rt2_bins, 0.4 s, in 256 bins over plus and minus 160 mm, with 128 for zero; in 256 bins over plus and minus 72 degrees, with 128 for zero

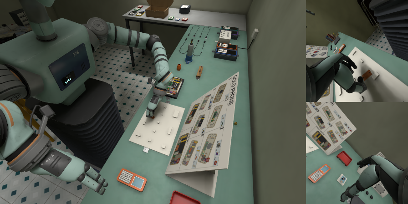R 437 -325 267, 0 0 -100, 100 0 0, 81, tips 13 -10 103, 18 89 104, 3 90 105. L 436 69 31, 0 0 -100, 11 99 0, 16, tips 14 -19 90, 14 -60 91, 5 -36 62. Base. Camera 627 -355 629, -27 62 -74, 93 38 -2

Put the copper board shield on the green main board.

0 128 128 128 128 128 128 0 128 128 128 128 128 128 128 128 128 127 128 109 128 128 130 204 128 128 128 128 128 128 128 128 128 128 128 128
